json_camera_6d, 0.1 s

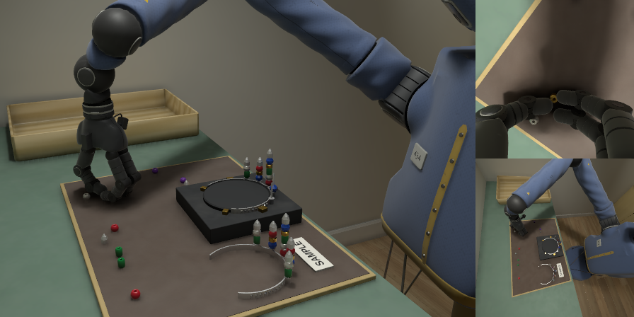R -277 80 1062, 0 93 37, 89 17 -42, 3, tips 0 -15 158, 15 12 160, -15 9 159. Base. Camera 1262, 0 -93 -37
{"arm": {"position": [-0.277, 0.080, 1.062], "rotation": [0.449, -0.330, 0.830, 0.893, 0.167, -0.417], "gripper": 0.003, "thumb": [0.000, -0.015, 0.158], "index": [0.015, 0.012, 0.160], "middle": [-0.015, 0.009, 0.159]}, "base": [0.000, 0.000, 0.000]}

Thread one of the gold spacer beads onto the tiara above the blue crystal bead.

{"arm": {"position": [-0.268, 0.058, 1.052], "rotation": [0.442, -0.331, 0.834, 0.897, 0.164, -0.410], "gripper": 0.000, "thumb": [0.000, -0.013, 0.157], "index": [0.015, 0.010, 0.159], "middle": [-0.015, 0.009, 0.159]}, "base": [0.000, 0.000, 0.000]}
